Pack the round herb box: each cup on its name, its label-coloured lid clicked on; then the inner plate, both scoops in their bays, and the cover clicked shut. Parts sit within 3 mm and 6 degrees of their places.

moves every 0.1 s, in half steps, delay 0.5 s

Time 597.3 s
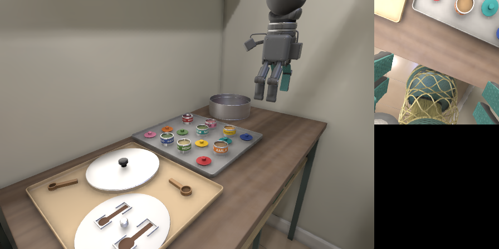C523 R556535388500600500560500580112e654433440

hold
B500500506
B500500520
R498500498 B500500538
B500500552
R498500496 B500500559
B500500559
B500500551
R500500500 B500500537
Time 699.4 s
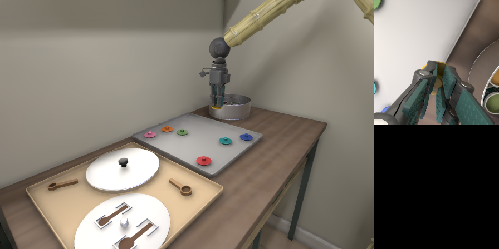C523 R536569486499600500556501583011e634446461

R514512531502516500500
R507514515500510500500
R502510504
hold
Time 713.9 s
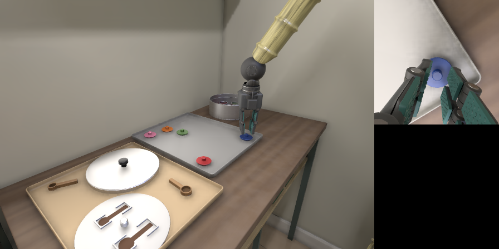C523 R560585446500600501600500492025e624429418

R500508500
R498516500
R498522500
R500520500
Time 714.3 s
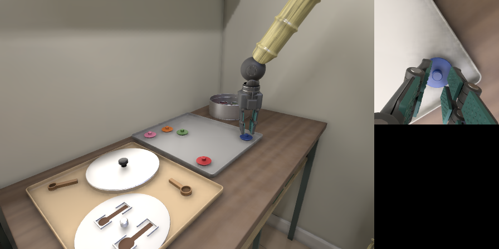C523 R560585446500600501600500491025e624429418

R500512500e497506514
R500504500e501504512
Re502502504
R500500500500500500475
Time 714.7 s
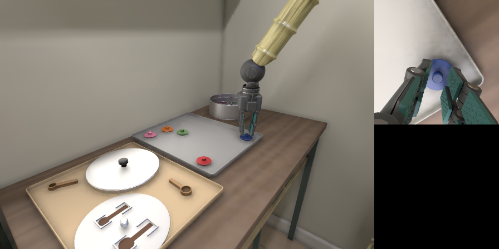C523 R560588446500600501600500491025e623430419

hold
hold
hold
R500500498
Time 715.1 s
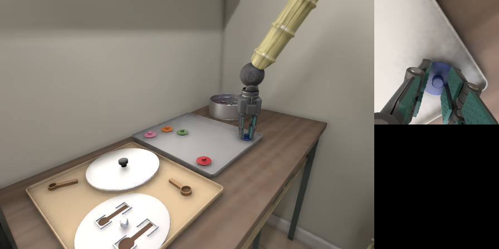C523 R560590446500600501600500491025e621432421

hold
hold
R500488500
R500474504
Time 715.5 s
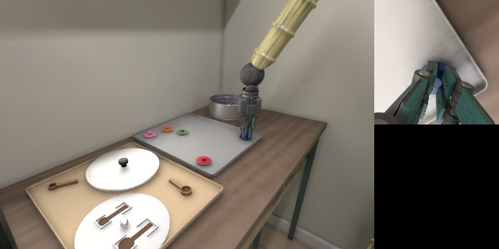C523 R560590446500600501600500491011e621432421

R503454518
R504442534
R506438561500502500500
R506442581500506500500
R508454593500510500500
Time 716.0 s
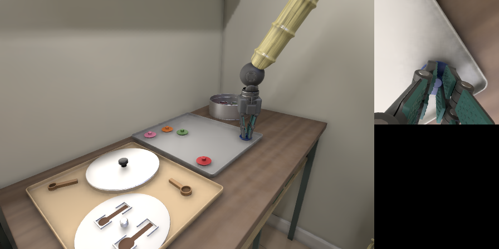C523 R560589446500600501600500491011e622432421

R507464599500512500500
R507472603500514500500e517508543
R507478605502514500500e511512543
R509482605502514500500e505516542
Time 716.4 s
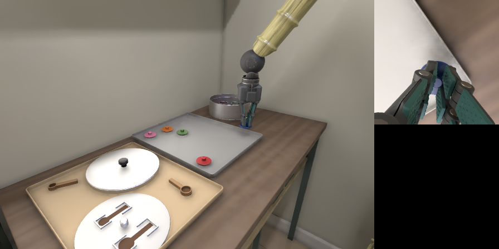C523 R561578454500600501600500491011e631428422

R509484605502514498500e503518544
R509488605502514500500
R509488607502516500500
R509490607502516500500
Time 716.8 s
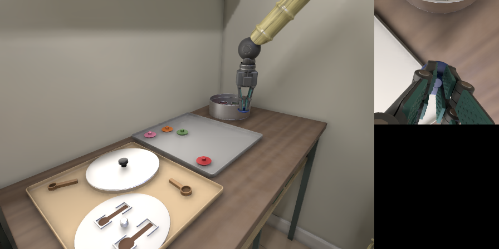C523 R563569475500600499598500482011e637428431

R509492605502514500500
R507496601502514500500e496532550
R509502597502512500500
R508508583502510500500
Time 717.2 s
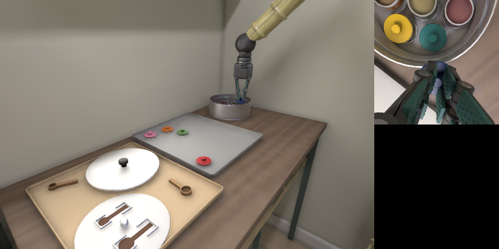C523 R566566498500600500596500472011e639432442

R506514561502510500500
R502516534
R499516516502504500500
R500510504
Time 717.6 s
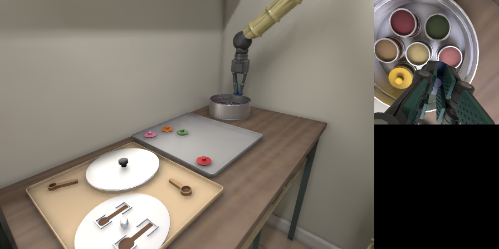C523 R568564521500600500592500461011e638438452

hold
hold
hold
R500510500
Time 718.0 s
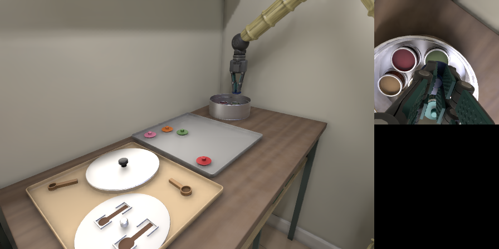C523 R569567535500600500589500455011e637444460

R502524502
R502542502
R502552500
R500546500
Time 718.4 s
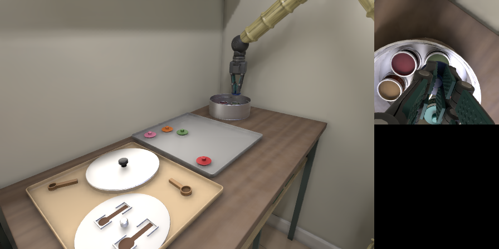C523 R570569536500600501589500454011e636445460

R500534500
R500526498
R500522498e501512514
R500526498e501514516
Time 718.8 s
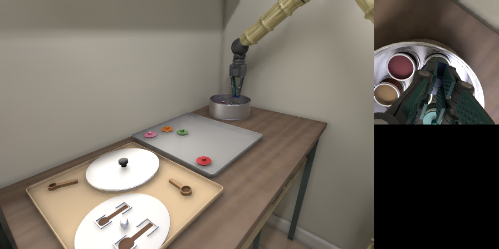C523 R570574536501600501589500454011e634447462

R500532500e497514514
Re493514512
hold
R500520500
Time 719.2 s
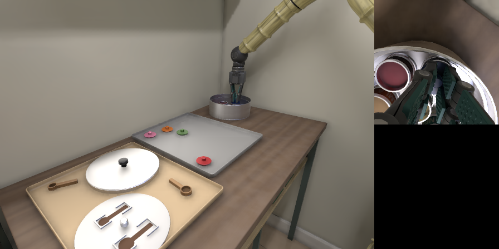C523 R570582537500600501589500454011e632450464

R500510500
R500506500
R500506500498500500500
hold
